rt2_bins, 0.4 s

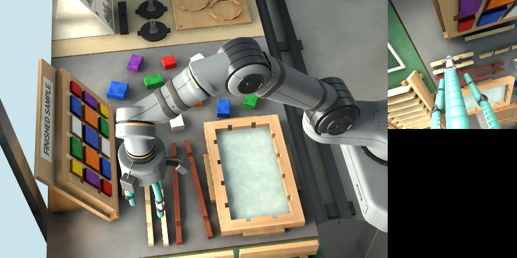R 629 33 90, -2 -1 -100, 46 -89 0, 69. Base. Camera 589 786 1351, -5 -60 -80, -99 12 -2

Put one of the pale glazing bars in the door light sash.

0 130 124 104 127 128 135 192 128 128 128
